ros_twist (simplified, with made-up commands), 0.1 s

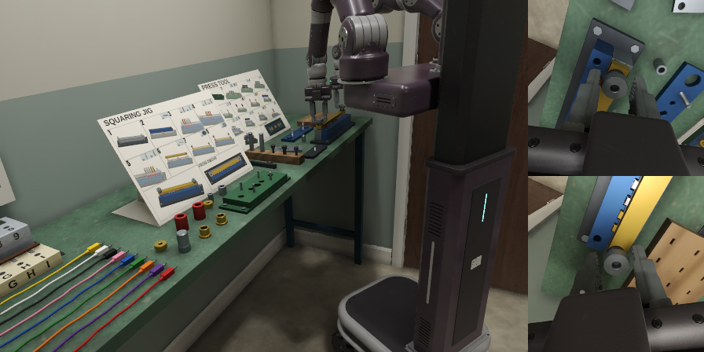R 559 -176 915, -1 0 -100, 43 90 0, 36. L 438 44 915, -2 -1 -100, 73 69 -2, 34. Base. Camera -694 923 1263, 82 -44 -37, -50 -86 -8

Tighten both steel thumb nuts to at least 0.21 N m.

right_twist: {linear: {x: -0.003, y: -0.006, z: -0.001}, angular: {x: -0.01, y: 0.02, z: 0.25}}
right_gripper: {position: 0.010}
left_twist: {linear: {x: -0.003, y: -0.002, z: 0.004}, angular: {x: -0.01, y: -0.02, z: 0.21}}
left_gripper: {position: 0.013}
cmd_vel: {linear: {x: 0.000, y: 0.000}, angular: {z: 0.00}}
